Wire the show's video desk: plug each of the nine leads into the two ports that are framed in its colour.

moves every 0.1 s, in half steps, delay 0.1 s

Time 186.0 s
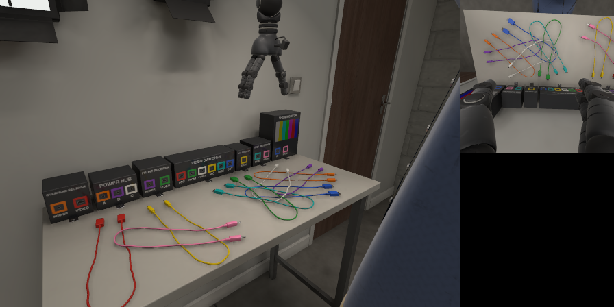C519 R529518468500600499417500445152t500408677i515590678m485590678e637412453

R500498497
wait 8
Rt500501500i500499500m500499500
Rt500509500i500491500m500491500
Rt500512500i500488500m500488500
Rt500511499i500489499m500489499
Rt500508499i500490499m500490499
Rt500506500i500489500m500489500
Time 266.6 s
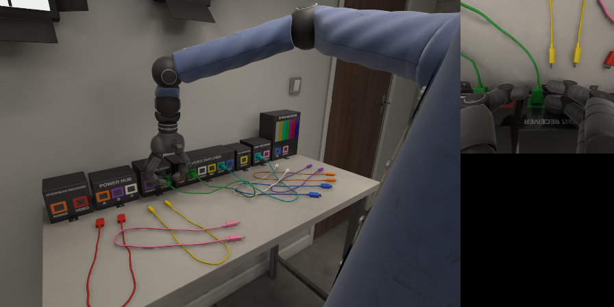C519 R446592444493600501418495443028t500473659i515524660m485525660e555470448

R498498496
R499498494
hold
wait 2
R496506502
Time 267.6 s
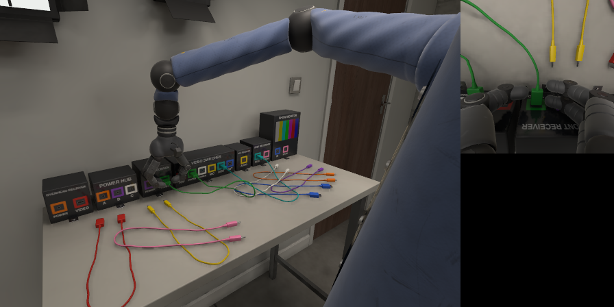C519 R445595445493600502418496443028t500473659i515524660m485525660e553472448

R498500499
hold
Rt500504500i500496500m500496500
Rt500505500i500495500m500495500
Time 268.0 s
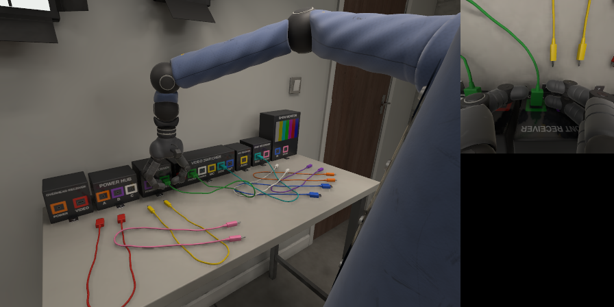C519 R445596445493600502418496443028t500474659i515524660m485524660e553473448

Ri500495500m500495500
Rt500503500i500495500m500495500
Rt500503500i500495500m500495500
Rt500498500i500495500m500500499
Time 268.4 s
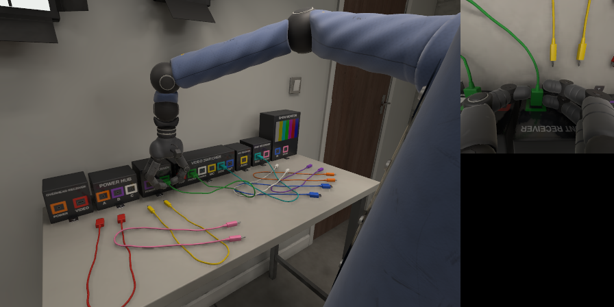C519 R445596445493600502418496443018t500478659i515518660m485519661e553473448

Ri500495500
Ri500495500
Ri500495500
Ri500495500
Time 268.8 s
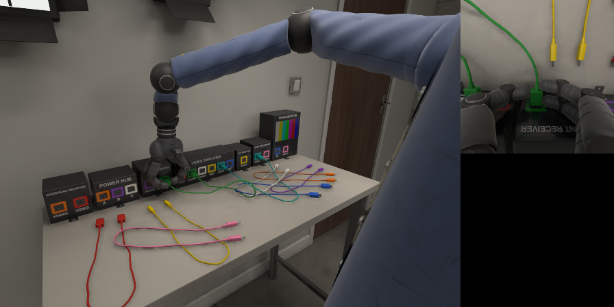C519 R445596445493600502418496443017t500476659i515512660m485520660e553473448

Rt500504499i500499499m500499500
Rt500510496i500495497m500494498
Rt500513494i500493495m500491496
Ri500492496m500492497
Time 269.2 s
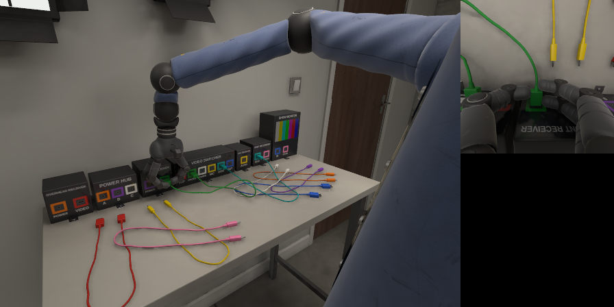C519 R445596445493600502418496443013t500479658i515510660m485518659e553473448

Rt500511495m500492497
R500496497i500491496
Rt500512494m500491496
Ri500490495
Rt500512494m500490496
hold
Rt500513494
Rt500516491i500487493m500488494
R497498500t500521487i500483490m500483491
R493498505t500522486i500482489m500482490e488498496
R491496508t500524485i500481488m500480490e488498496
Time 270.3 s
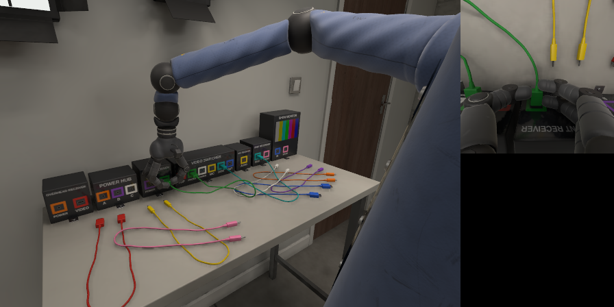C519 R445596445493600502418496443011t500480658i515510660m485518660e553473448

R490494513i500480488m500480490
R490494513
R489494514t500524484m500480489
R489498514
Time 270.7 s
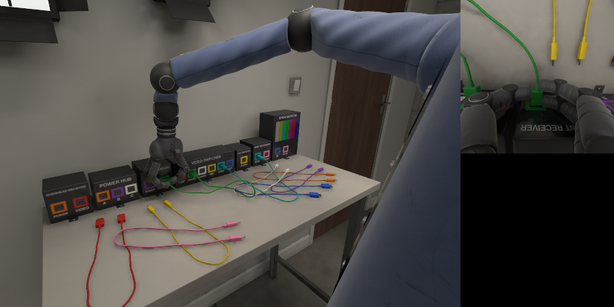C519 R444596446493600502418496443010t500481658i515509660m485517660e552472447

R490500513
R495498506
R499496502
R499496502
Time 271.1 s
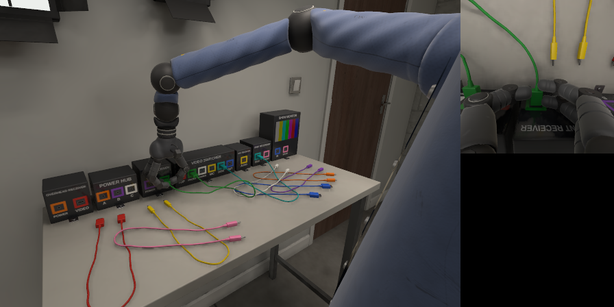C519 R445596446492600503418495443010t500481658i515509660m485517659e553472448

R499496502500500497500
hold
hold
Rt500522486i500483489m500482491
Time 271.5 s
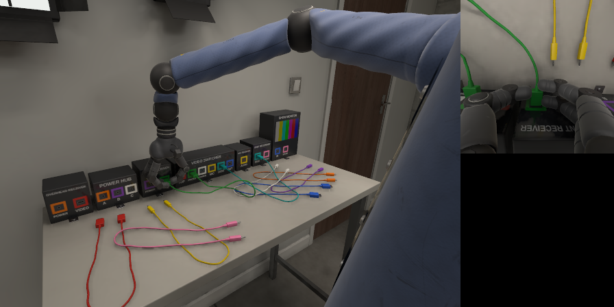C519 R445596445493600503418496442010t500481658i515509660m485517659e552472448

Rt500512493i500495495m500491496
Rt500500499i500508499m500502499
Rt500495500i500513500m500506500
Rt500494501i500513501
Ri500508501m500505501
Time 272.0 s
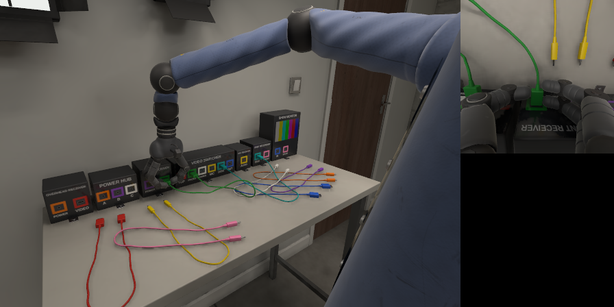C519 R445596446493600502418496442019t500477658i515519659m485520659e552472447

Rt500498500i500502500m500505501
Rt500501500
R500486497t500498500i500502500m500508502
R503468490t500498500
R515454471500500500500t500503499i500499500m500499500
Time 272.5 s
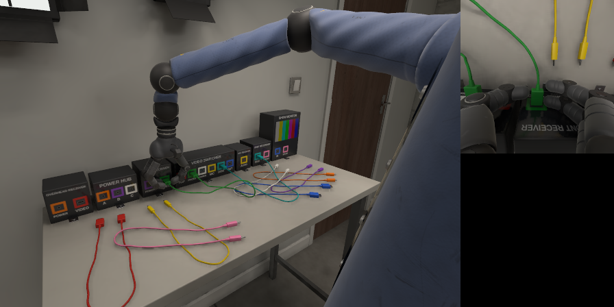C519 R445596446493600502418496442026t500475659i515524660m485524660e553471447

R530456442503498500500t500508497i500494498m500492497e527472501
R532480423504492498500t500514494i500489496m500486495e514480498
R519512421507486498500t500499500i500499500m500499500e492496497
R505534435507486498500t500503499i500497499m500497499
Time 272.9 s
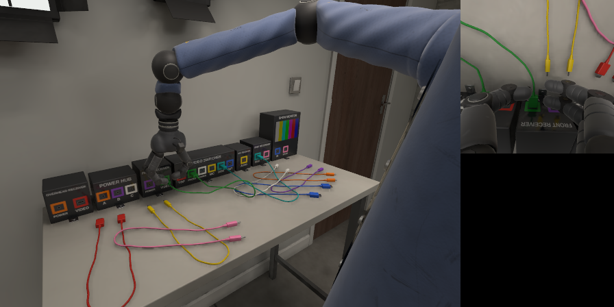C519 R449588436493600504420497440015t500482656i515519658m485520658e557466447

R499534453506490499500t500494504i500504503m500504503
R498520470503492500500i500503502m500502502
R500506487503496500500
hold
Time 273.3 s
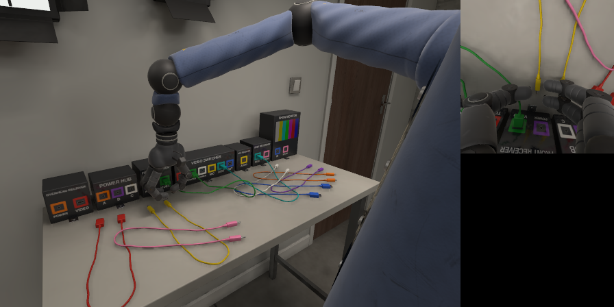C519 R450595426493599508425500434019t500479658i515520660m485520660e553468446

Rt500499500
hold
R500508497500502500500
R500524497497504500500
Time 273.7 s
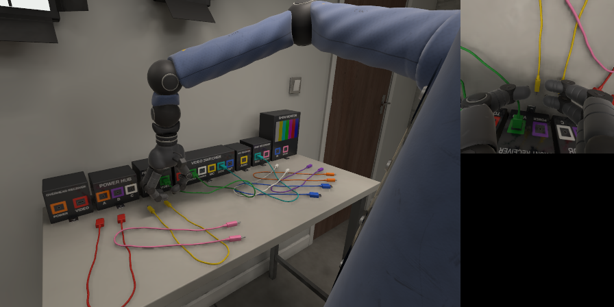C519 R450595426493599509425501434021t500477659i515521660m485521660e552467446

R500538497497504500500
R500540497500504500500
R500534497e489522501
R500524497
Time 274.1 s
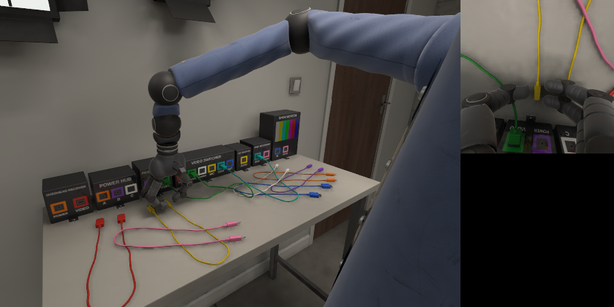C519 R450603426494599508423500436021t500477659i515521660m485521660e551473447

R500514497
hold
R501504498500500500500m500501500
Rt500505500i500496501m500496500
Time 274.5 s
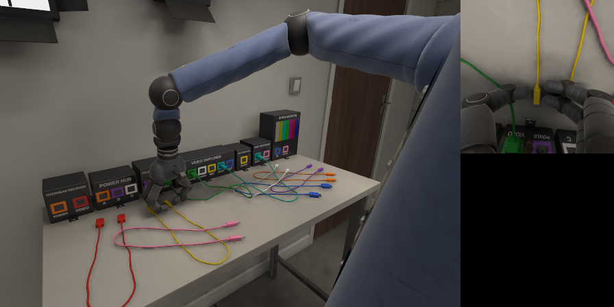C519 R450605426493599508423499436021t500477659i515521659m485520660e550474447

hold
Rt500505500m500496500
Rt500503500i500497501m500495500
Rt500503500i500497501
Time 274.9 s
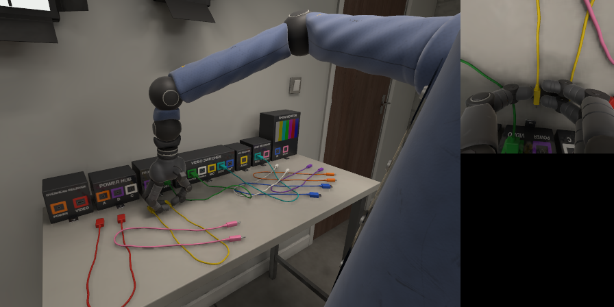C519 R450605425493600507423499436011t500482658i515516658m485516660e550474447

Rt500503500m500495500
R500502497t500498500i500497501m500501500
Ri500497502m500501500
Ri500497502
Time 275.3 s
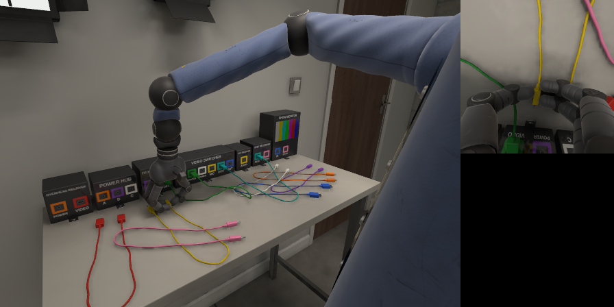C519 R450605425493600507423500436008t500483658i515513658m485514660e550474447

Rt500499501i500497502
Ri500497502
Ri500497501
Rt500509496i500496498m500493497
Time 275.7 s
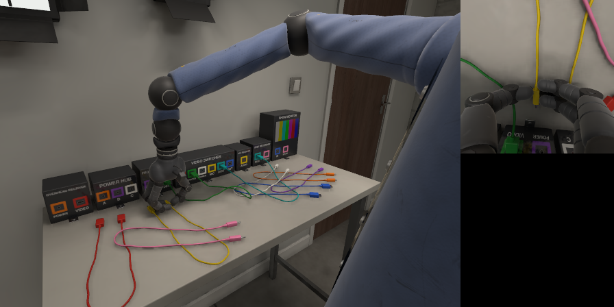C519 R450605425493600507423499436008t500482658i515509659m485515660e550474447

Rt500517491i500490494m500486493
Rt500523485i500484490m500481489
Rt500521486i500484491
Rt500521486
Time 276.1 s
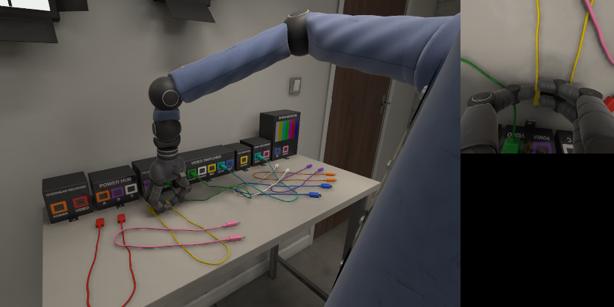C519 R450605425493600507423500436003t500485657i515508658m485513659e550475447

Rm500481489
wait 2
R501490498
R501476498
R500458497
R501448496t500522485i500483490
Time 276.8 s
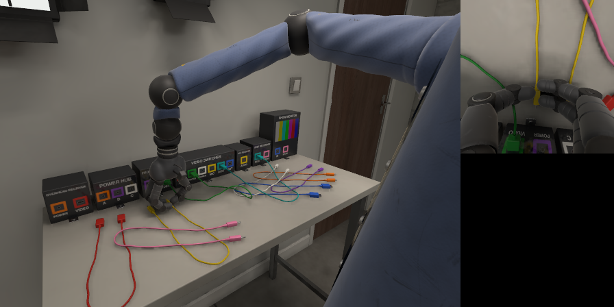C519 R450603426493599508423500436003t500486658i515509659m485513660e551473447

R500450497
R500460497e504478495
R500478497e502486497
hold
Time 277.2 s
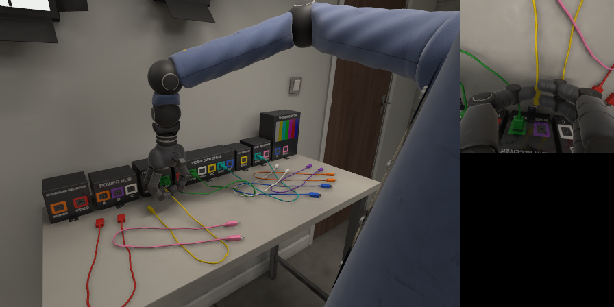C519 R450594426493599508423500436002t500486658i515509659m485513660e553468446

hold
hold
R512484507
R530468521500502500500
